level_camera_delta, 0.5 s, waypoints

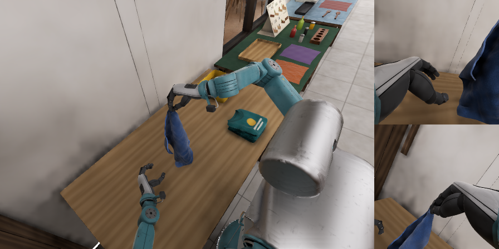R -91 490 521, -54 84 -1, -77 -48 41, 0, tips 14 42 125, 21 48 125, 6 49 127. L -193 775 414, 40 43 81, 83 22 -52, 52, tips 15 -13 124, 21 -80 125, 4 -81 125. Base. Camera 1719, -5 75 66, 100 7 0

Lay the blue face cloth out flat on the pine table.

R500501499501571501500t505529486i498484492m499487493 L519436538503484470497t500498500i500501500m500501500 B500500500
